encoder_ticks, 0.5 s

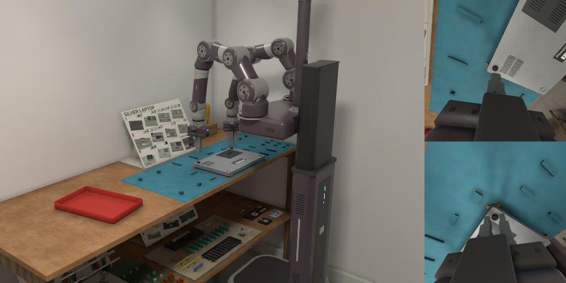R joints -8 28 65 71 0 16 54, 396 -143 53, -1 0 -100, -72 -70 0, 20. L joints -8 37 34 100 1 9 -69, 397 140 90, 1 -1 -100, -97 -25 -1, 0. Torso joints 809. Base. Camera -928 1764 785, 58 -76 -30, -80 -61 0
1959,2362,2790,2859,2047,2231,2659,20,1955,2471,2431,3182,2062,2147,1266,0,809,0,0,2048

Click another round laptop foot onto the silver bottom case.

2161,2432,2703,2779,2045,2330,2459,28,1955,2484,2411,3195,2063,2142,1265,0,809,0,0,2048
